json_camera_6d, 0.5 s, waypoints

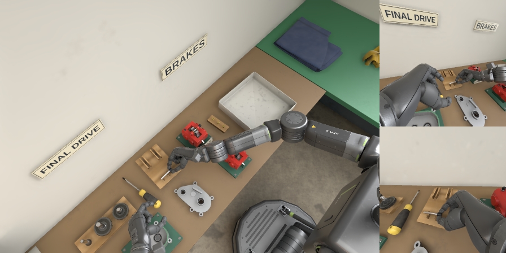R -75 174 1087, -51 76 41, -67 -65 36, 1, tips 16 35 124, 16 58 126, 6 44 66, -10 41 59, -21 41 53. L -108 280 857, 45 -17 88, 69 69 -23, 31, tips 15 -15 125, 15 -78 125, 7 -43 74, -10 -40 66, -21 -39 59. Base. Camera 1904, -1 -46 -89
{"right": {"position": [-0.075, 0.174, 1.087], "rotation": [-0.532, 0.091, -0.842, -0.673, -0.649, 0.355], "gripper": 0.001, "thumb": [0.016, 0.035, 0.124], "index": [0.016, 0.058, 0.126], "middle": [0.006, 0.044, 0.066], "ring": [-0.010, 0.041, 0.059], "little": [-0.021, 0.041, 0.053]}, "left": {"position": [-0.108, 0.280, 0.857], "rotation": [0.564, -0.707, -0.426, 0.690, 0.687, -0.226], "gripper": 0.031, "thumb": [0.015, -0.015, 0.125], "index": [0.015, -0.078, 0.125], "middle": [0.007, -0.043, 0.074], "ring": [-0.010, -0.040, 0.066], "little": [-0.021, -0.039, 0.059]}, "base": [0.000, 0.000, 0.000]}

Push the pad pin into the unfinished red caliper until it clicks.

{"right": {"position": [-0.010, 0.116, 1.027], "rotation": [-0.529, 0.094, -0.843, -0.677, -0.645, 0.353], "gripper": 0.000, "thumb": [0.016, 0.042, 0.122], "index": [0.017, 0.051, 0.123], "middle": [0.006, 0.044, 0.066], "ring": [-0.010, 0.041, 0.059], "little": [-0.021, 0.041, 0.053]}, "left": {"position": [-0.107, 0.280, 0.857], "rotation": [0.564, -0.707, -0.426, 0.690, 0.687, -0.226], "gripper": 0.030, "thumb": [0.015, -0.015, 0.125], "index": [0.015, -0.079, 0.125], "middle": [0.007, -0.043, 0.074], "ring": [-0.010, -0.040, 0.066], "little": [-0.021, -0.039, 0.059]}, "base": [0.000, 0.000, 0.000]}
